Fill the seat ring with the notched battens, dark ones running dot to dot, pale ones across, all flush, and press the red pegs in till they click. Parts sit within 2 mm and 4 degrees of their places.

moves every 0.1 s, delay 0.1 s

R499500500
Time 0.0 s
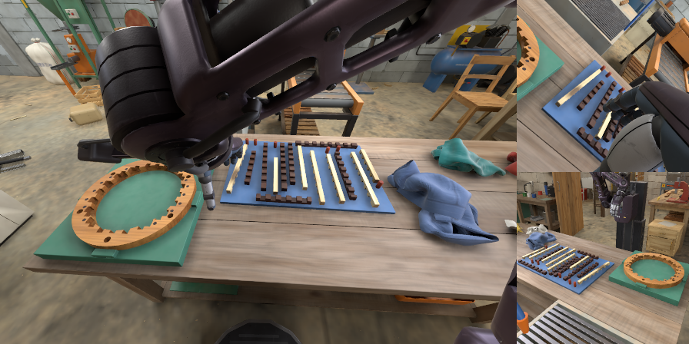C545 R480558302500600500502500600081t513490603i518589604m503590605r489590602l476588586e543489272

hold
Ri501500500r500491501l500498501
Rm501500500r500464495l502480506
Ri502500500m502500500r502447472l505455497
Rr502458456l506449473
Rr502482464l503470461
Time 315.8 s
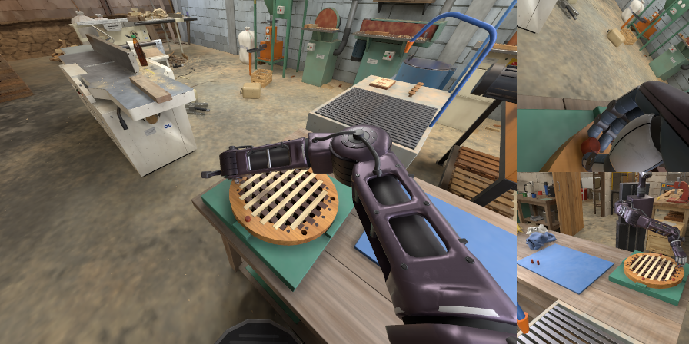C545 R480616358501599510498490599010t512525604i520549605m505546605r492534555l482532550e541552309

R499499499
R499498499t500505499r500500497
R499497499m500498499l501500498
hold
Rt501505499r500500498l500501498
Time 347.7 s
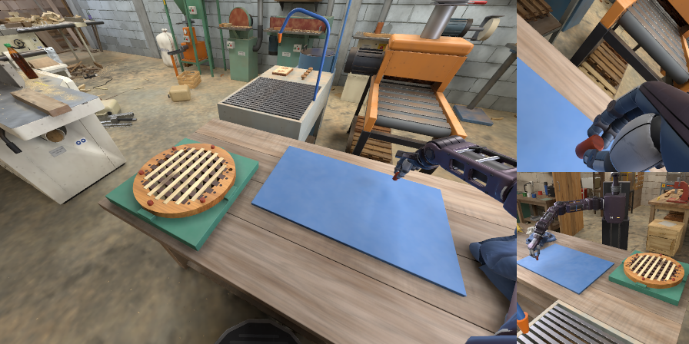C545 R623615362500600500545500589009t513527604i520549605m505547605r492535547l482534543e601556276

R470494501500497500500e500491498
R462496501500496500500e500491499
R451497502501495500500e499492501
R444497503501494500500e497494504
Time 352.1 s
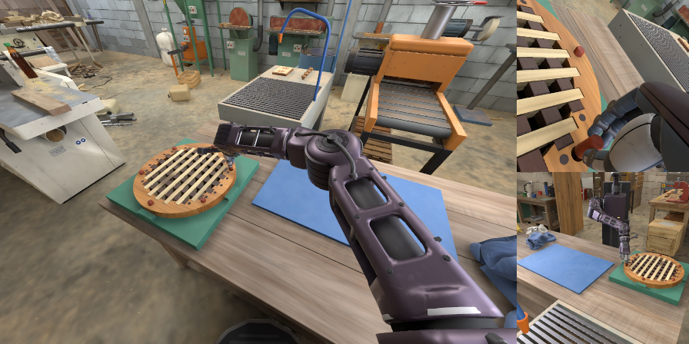C545 R473611372498600502494497600009t513527604i520549606m506547605r491536547l482535543e530554309

R499506499
hold
R500503499
hold
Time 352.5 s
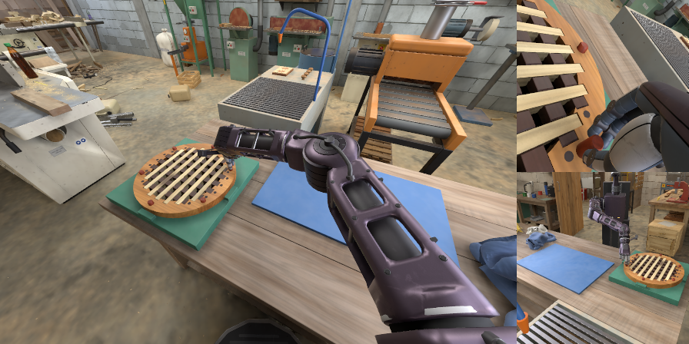C545 R473613373498600502494498600009t513527604i520549605m506547605r491536547l482535543e530555309

hold
R500502499t501517494i498490496m499493497
R500504499t502522491i497488495m499491496
R500507499i497488495
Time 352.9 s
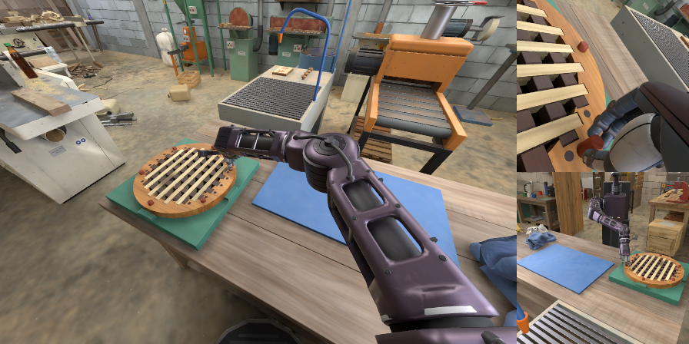C545 R473614373498600502494498600008t513527604i520549605m505547605r491536547l482535543e530556309

R499508499t503523491i497487495m499490495e500513500
Rt503522491e500512500
R500504499
Ri497485494m500492496
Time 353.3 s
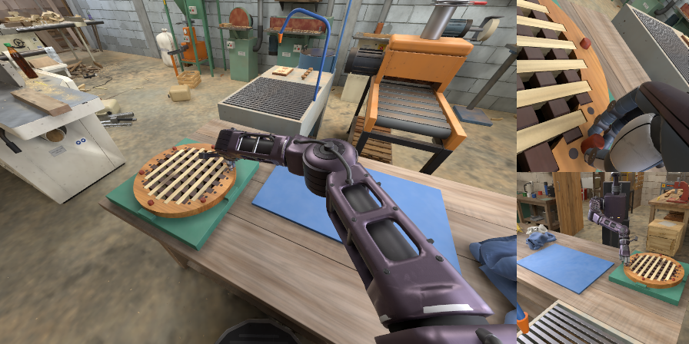C545 R473616373498600502494498600006t513529604i520550606m504545605r491536547l482535543e530559309

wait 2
Rt501511496i499492497m500496498
Rt501500500i501500500m501500500
Rt500498500i500502500m500502500
Rt500496500i499504500m500504500
R499501499t500494500i500506499m499510500r500500501l500500501
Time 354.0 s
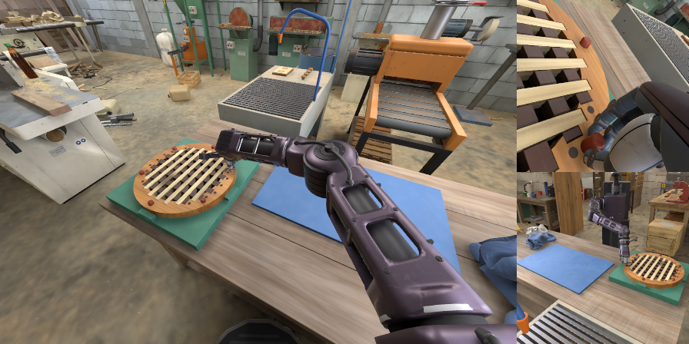C545 R473616372498600502494498600011t513526604i520553606m504547604r491536547l482535543e530559309

Rt500494500i500505499m500510500r500498505l500498504
Rt500498501i500502500m501507501r500499503l500499503
Rr500499505l501498504
R499495499r500499504l501499503
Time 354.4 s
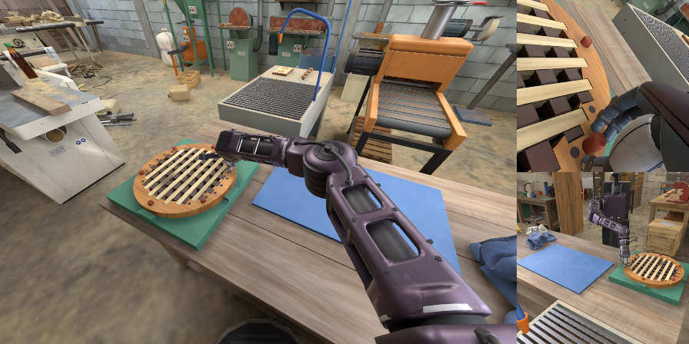C545 R473616372498600502494498600023t512521605i520557605m505556605r491535551l482534547e530559309

R499488500t500501500
R499483501
R499485503r500500501l500500501
R499490505r500500501l500500501e498503499
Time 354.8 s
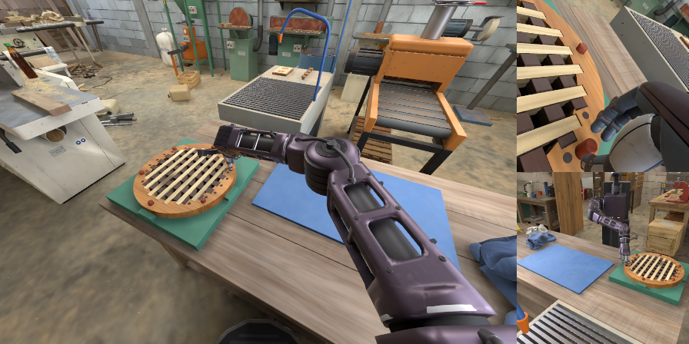C545 R473611373498600502494498600022t513522605i520556606m505557605r492534555l482533549e530557309

R498495507
R499499507
R498501506e494506498
R499503504e495509499
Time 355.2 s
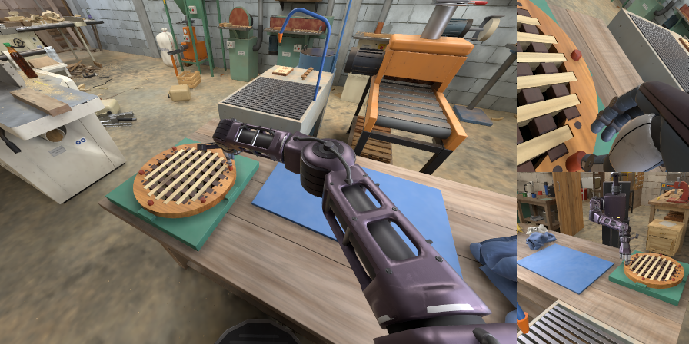C545 R473610376498600502494498600022t513522605i520556606m505557605r492534555l482533550e528559309

R499505501e499510498
R499506500e500508498
R499507499
R500509499
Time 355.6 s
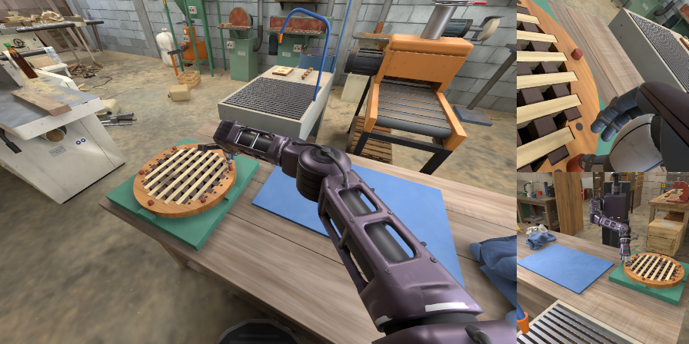C545 R472612377498600502494498600022t513522605i520556606m505557605r492534555l482533550e527562309

R500511500
R500513501
R500515501
R500515501
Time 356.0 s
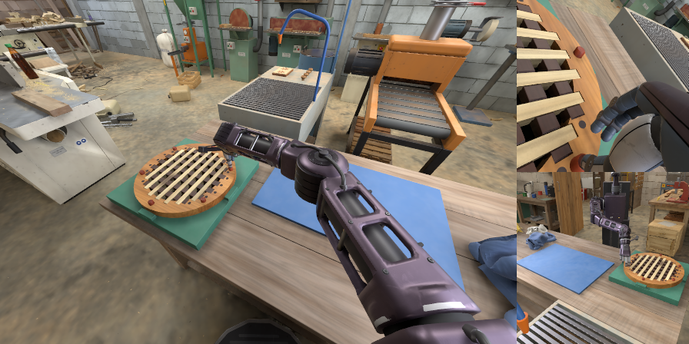C545 R472614377497600502494498600022t512522604i520556606m505557605r492534555l482533550e526563309

hold
R500510501
R500504501
R500501501
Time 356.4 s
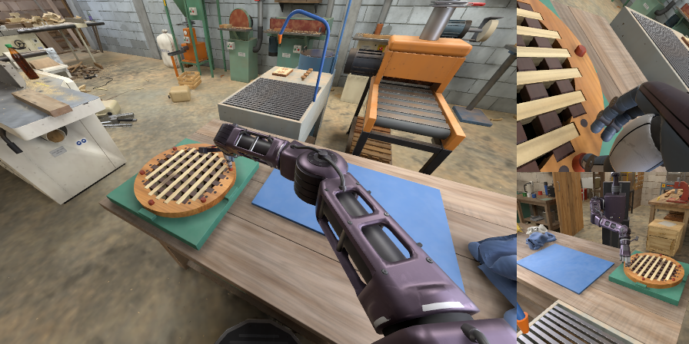C545 R472614377497600502494498600021t512523604i520556606m505557605r492534555l482533550e527563309

hold
R500501500
R500501500
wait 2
R500499500
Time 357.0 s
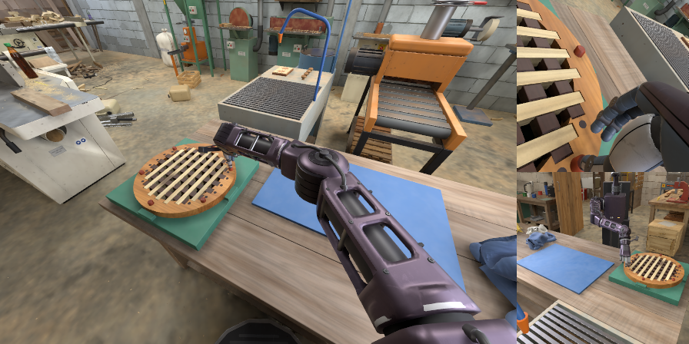C545 R472613377498600502494498600023t512521605i520556606m505557605r492534555l482533550e527563308

R500496499t500502500
R500496496
R500497492t500501500
R500500490t500499500
R501502490t500499500
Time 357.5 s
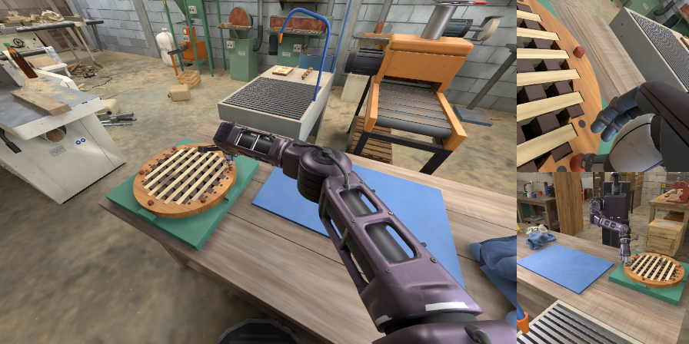C545 R472612375498600502494498600021t513523605i520556606m505557605r492534555l482533550e529562309

R501506493
R500509496t500505500i500494500m501495500
R499509498
R499506499t500505500i500494500m500494500
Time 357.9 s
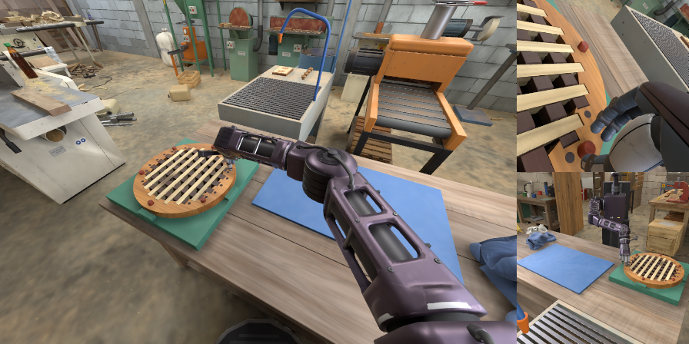C545 R473615373498600502494498600017t513524605i520553606m505554606r492534555l482533550e531564309

R499503499t500500499i500494500m500494500
Ri500494500m500494500
Ri500496500m500494500
Rm500498499
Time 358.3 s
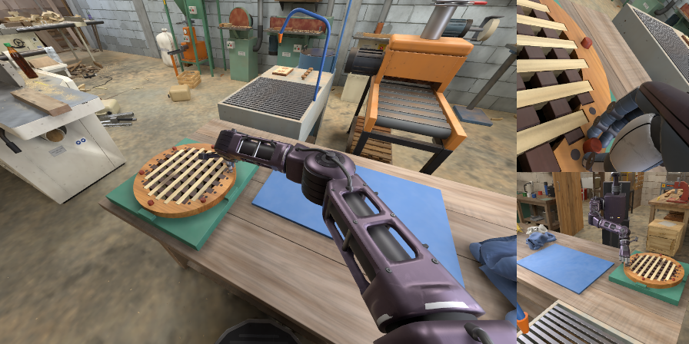C545 R473616373498600502494498600011t512524604i520548606m506547606r492534555l482533550e530564309

Rt501506499i499496498m500498498r500500499
Rt501508499i499495498r500500497l500500498
R500499499l501500498
R500498499t501506499l501500498
R500497499m499497499r500500498l501500498
